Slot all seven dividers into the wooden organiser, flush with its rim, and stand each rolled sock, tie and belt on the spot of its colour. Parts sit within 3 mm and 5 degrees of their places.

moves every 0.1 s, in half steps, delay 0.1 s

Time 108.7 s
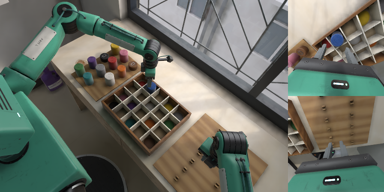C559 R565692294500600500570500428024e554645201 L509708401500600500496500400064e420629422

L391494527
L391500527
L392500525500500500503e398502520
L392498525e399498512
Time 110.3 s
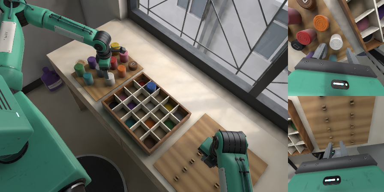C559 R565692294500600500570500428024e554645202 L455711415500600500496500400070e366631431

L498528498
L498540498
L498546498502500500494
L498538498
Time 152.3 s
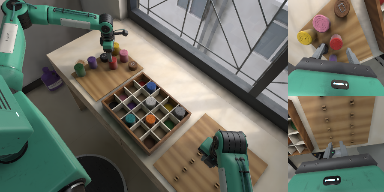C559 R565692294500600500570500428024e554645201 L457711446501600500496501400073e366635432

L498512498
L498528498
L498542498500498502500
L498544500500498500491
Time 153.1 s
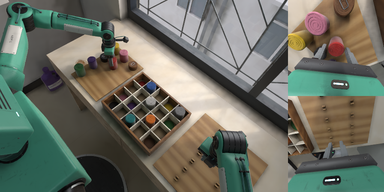C559 R565692294500600500570500428024e554645201 L457722446500600500496500400064e368640433

hold
L498498500500500500460
L498498498500500500460
L498498498500500500460
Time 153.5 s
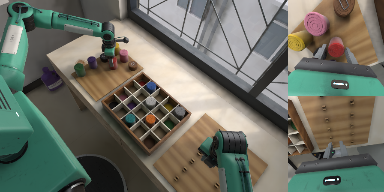C559 R565692294500600500570500428024e554645201 L457722446500600500496500400059e368639433

L498498498500500498490
L498498500500500498490
L498498500500500500490
hold
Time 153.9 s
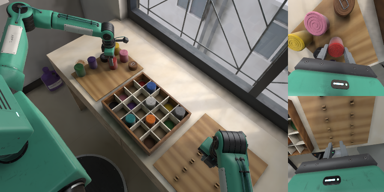C559 R565692294500600500570500428024e554645201 L457722446500600500496500400052e368639433

hold
hold
hold
L498486498
L500468498
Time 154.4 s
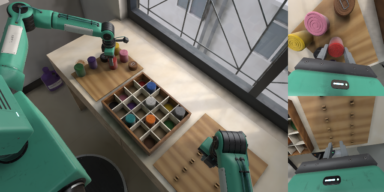C559 R565692294500600500570500428024e554645201 L457722446500600500496500400052e368639433

L500442498
L499420496
L509408489e503464494
L526412480e523460495
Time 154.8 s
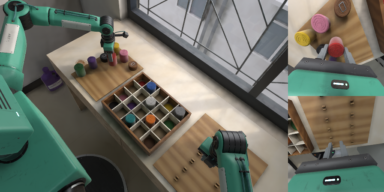C559 R565692294500600500570500428024e554645201 L457711446500600500496500400052e366636432

L551438463e548466497
L571472448e571480500
L582490440e585484498
L584496440
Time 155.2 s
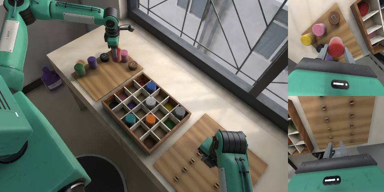C559 R565692294500600500570500428024e554645201 L467698438500600500496500400052e375629431

L582498438
L580498438e587492488
L578498441
L577500445
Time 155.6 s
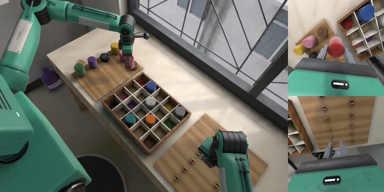C559 R565692294500600500570500428024e554645201 L486698425500600500497500400052e393626429

L566510452
L549520463e561510485
L529530478e541512490
L511534490e524516497
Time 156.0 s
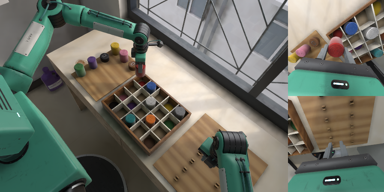C559 R565692294500600500570500428024e554645201 L501700414500600500496500400052e409627425

L501528496
L498516498
L496506501
hold
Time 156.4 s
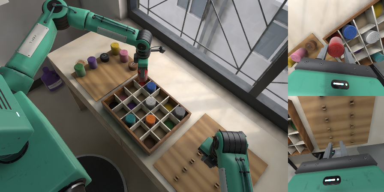C559 R565692294500600500570500428024e554645201 L502707412500600500496500400052e412629425

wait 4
L496498501
hold
L496498501
hold
hold
L498512500
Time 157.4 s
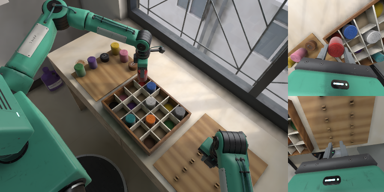C559 R565692294500600500570500428024e554645201 L502707413500600500496500400052e411629425

L496526499500502500500
L496542499
L498550500
L498550500e512524500
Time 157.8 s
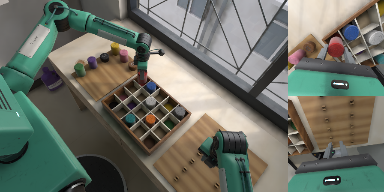C559 R565692294500600500570500428024e554645201 L502712412500600500495500400052e412632426

L498546500e514518498
L496532499e510516499
L496518499e504516501
Le506506499
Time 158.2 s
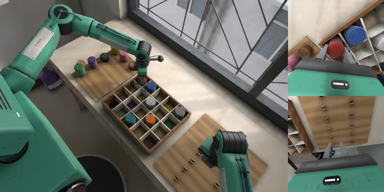C559 R565692294500600500570500428024e554645201 L502722413500600500496500400052e414637426

L498500500
hold
hold
L498500500500500500512
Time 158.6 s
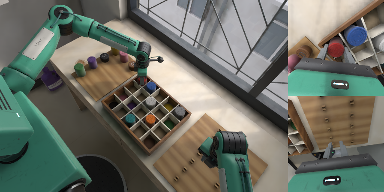C559 R565692294500600500570500428024e554645201 L502723413500600500496500400052e414637426

hold
hold
hold
L498496500
L498484500
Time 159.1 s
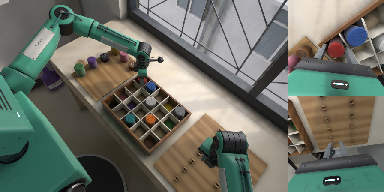C559 R565692294500600500570500428024e554645201 L502723413500600500496500400064e414637426

L496468501
L494442503
L489422510
L475428536
